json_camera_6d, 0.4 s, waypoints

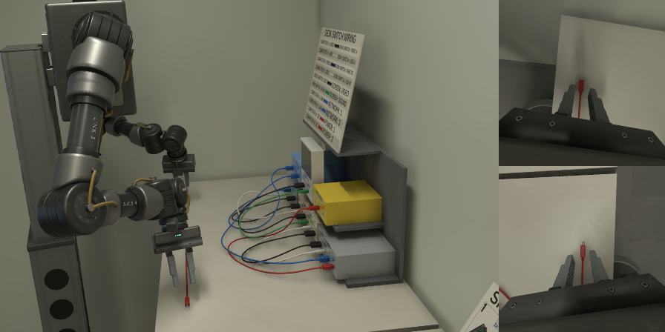R -155 271 1289, 19 98 -11, -94 15 -32, 29. L -243 62 1976, 4 74 67, 100 -4 -2, 25. Base. Camera 1486, -5 -95 -29
{"right": {"position": [-0.155, 0.271, 1.289], "rotation": [0.298, -0.166, -0.940, -0.935, 0.147, -0.322], "gripper": 0.029}, "left": {"position": [-0.243, 0.062, 1.976], "rotation": [-0.010, -0.672, 0.740, 0.999, -0.040, -0.022], "gripper": 0.025}, "base": [0.000, 0.000, 0.000]}

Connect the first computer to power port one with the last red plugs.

{"right": {"position": [-0.149, 0.313, 1.295], "rotation": [0.195, -0.153, -0.969, -0.970, 0.113, -0.213], "gripper": 0.026}, "left": {"position": [-0.241, 0.101, 1.995], "rotation": [-0.019, -0.673, 0.739, 0.999, -0.042, -0.012], "gripper": 0.025}, "base": [0.000, 0.000, 0.000]}
